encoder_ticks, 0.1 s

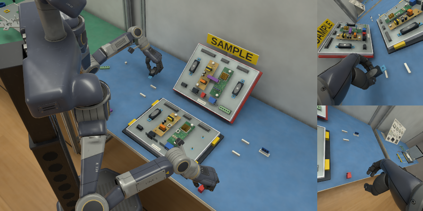R joints 102 58 -102 107 40 -55 26, 417 -403 953, 0 0 -100, 98 -21 0, 28, tips 15 25 124, 24 68 125, 6 69 125, -10 41 66, -21 39 59. L joints 64 31 -44 78 55 -84 -64, 478 342 909, 1 0 -100, -70 71 0, 23, tips 15 -28 124, 24 -65 125, 7 -65 125, -10 -43 56, -22 -42 51. Torso joints 688. Base. Camera 61 -861 1978, 24 64 -73, 94 -34 1
3210,2705,887,3271,2505,1417,2345,28,15,25,124,24,68,125,6,69,125,-10,41,66,-21,39,59,2774,2396,1544,2939,2668,1096,1320,23,15,-28,124,24,-65,125,7,-65,125,-10,-43,56,-22,-42,51,688,0,0,2048

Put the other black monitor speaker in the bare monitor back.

3210,2704,886,3271,2505,1418,2345,29,15,25,124,24,68,125,6,69,125,-10,41,65,-21,39,59,2765,2343,1500,3014,2637,1104,1376,8,17,-47,118,23,-56,122,6,-54,121,-10,-43,55,-21,-42,51,689,0,0,2048
